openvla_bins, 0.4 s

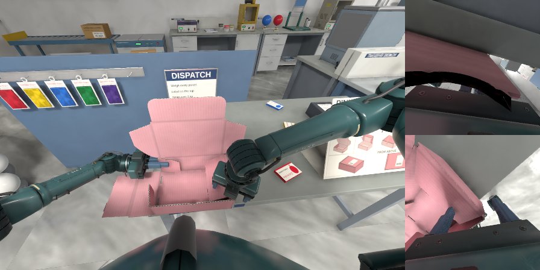R 86 174 467, 0 61 79, 91 33 -26, 87. L -139 105 571, 100 0 6, -5 -64 77, 7. Base. Head -6 42. Camera 1317, 0 -74 -67

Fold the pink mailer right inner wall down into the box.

130 116 142 141 87 75 161 128 128 128 128 128 128 10 128 128 128 128 128
